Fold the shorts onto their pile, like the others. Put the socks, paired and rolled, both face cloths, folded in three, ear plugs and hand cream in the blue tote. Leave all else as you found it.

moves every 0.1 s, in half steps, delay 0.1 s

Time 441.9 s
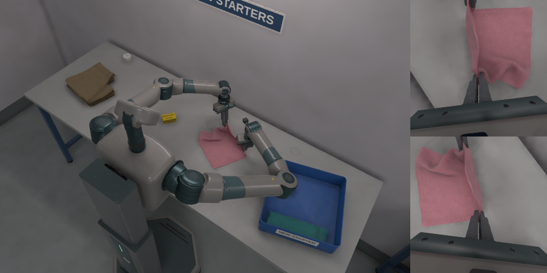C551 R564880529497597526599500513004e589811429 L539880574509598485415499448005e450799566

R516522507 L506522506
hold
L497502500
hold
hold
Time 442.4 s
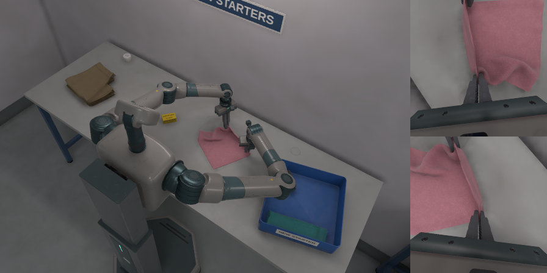C551 R568886531499596526600500507004e588814430 L541886576509599486415500448005e454802563

hold
hold
R496498499500502500526 L496498499499500499525
hold
hold
L496496499500500500500
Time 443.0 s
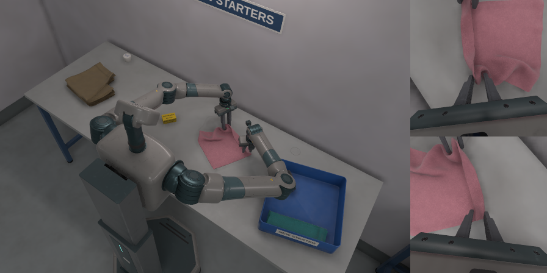C551 R568886530499596526600500506030e588814430 L541886576509598485415500448030e454803563

hold
hold
hold
L497498500
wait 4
R497476500500498500500 L497476500
R497454500500500500500 L497456500500498500500
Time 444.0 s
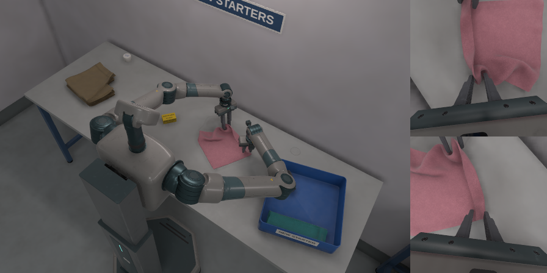C551 R568886530499596526600500506030e588814430 L541886576509598485415500448030e454802563

R497436500499506501500 L494436500500490500500e493466513
R494434497497514500500 L489434500500482500500e483460520
R489440494497522500500 L483442500500472500500
R479452490497530500500 L476452498499464499500
R469462486496534501500 L469462494499460499500
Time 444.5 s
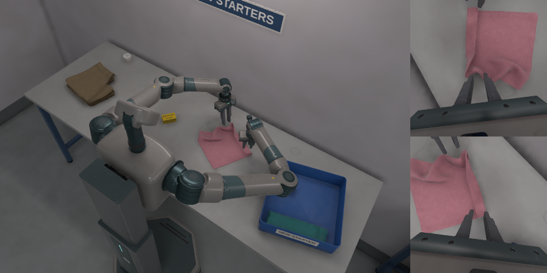C551 R567875530500597525600500498030e589810431 L540875576510599487421500439030e450796567

R461468480496536501500 L463468491499458499500
R452472477496536501500 L458472488500458500500
R446476474497534500500 L452476488500458500500
R442480473497534500500 L451480487500458500500
R441484471497534500500 L448482487499458501500e443486525
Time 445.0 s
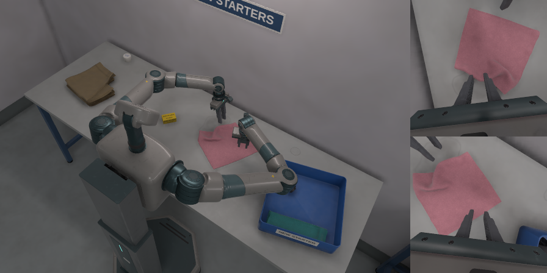C551 R559869526506597523596500473030e589808433 L532869574514598490442501418030e439792574

R442488473496536501500 L449486485497458500500e452486522
R442490473496536501500 L451490487497456500500
R444494474496536501500 L453494487500456500500
R445496476496534501500 L455496488500458500500
R448498476499534501500 L458496488500458500500
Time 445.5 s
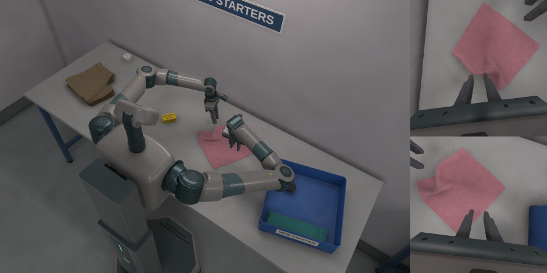C551 R548867521510598518587500450030e588810437 L523867572517598495470500405030e428789579

R449498477499534501500 L458498488499458501500
R449498477499534501500 L458498488499458501500
R449496477499534501500 L458498488499458501500
R448498476497534503500e486500537 L458498488500458500500
R448498476497532503500e490484538 L458498488500458500500
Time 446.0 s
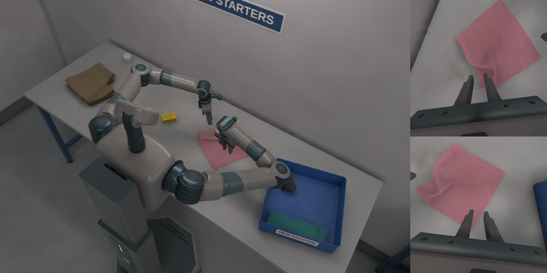C551 R538867516514598515572500431030e585813443 L515867570517598500499500400030e420789582

R446498477499532501500e493474541 L459498487500458500500e473496507
R446498477499532501500e491472542 L459498487500456500500e475496505
R445498476499534501500e490470544 L459498487500458500500e477496505
R446498474497534503500e490466544 L459498487500458500500
R453498478499528501500e490472538 L465498490500464500500
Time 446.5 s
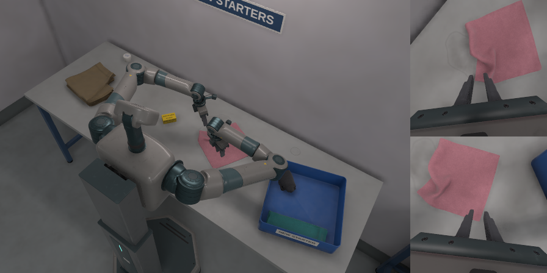C551 R527867512515598510554500416030e583809451 L507867568517598506529500404030e414788583

R463498483499522501500e493476530 L473498490499472501500
L483498494
hold
L496500496500498500500
hold
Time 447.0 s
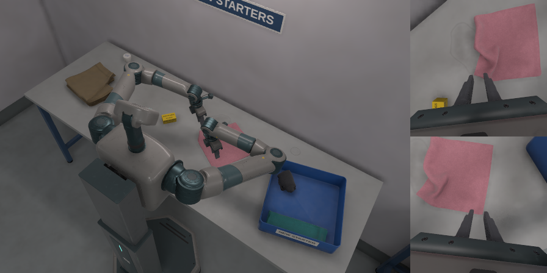C551 R522867509516598508544500410030e581805457 L502867567515599507543500410030e411788584

L499498499
R497498497
hold
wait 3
R499504499499500501500 L501502499499506501500
R500510497499500504500 L501508499499514504500
